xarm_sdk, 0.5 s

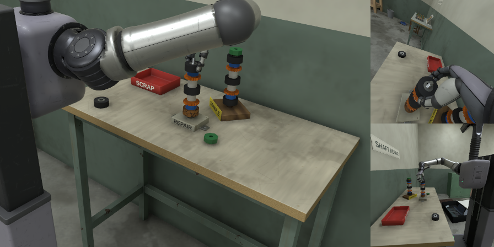R 456 -131 994, -30 17 -94, 49 87 0, 45, tips 12 9 104, 20 67 105, 5 67 105, -9 34 55. Base. Camera -429 -761 1396, 70 52 -48, 61 -79 4
arm.set_servo_cartesian([455.8, -131.3, 993.7, -180.0, -20.1, 150.3])
arm.set_gripper_position(480)
arm.move_thumb(12.3, 9.2, 104.4)
arm.move_index(20.3, 67.4, 105.3)
arm.move_middle(5.3, 67.2, 105.3)
arm.move_ring(-8.6, 33.9, 55.0)
base.move(0.0, 0.0, 0.0)

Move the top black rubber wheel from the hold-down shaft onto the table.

arm.set_servo_cartesian([454.9, -131.1, 1020.8, -180.0, -20.1, 150.3])
arm.set_gripper_position(302)
arm.move_thumb(13.4, 22.5, 103.2)
arm.move_index(18.9, 59.5, 104.1)
arm.move_middle(5.3, 61.5, 104.0)
arm.move_ring(-8.6, 33.9, 50.6)
base.move(-0.1, 0.2, 0.0)
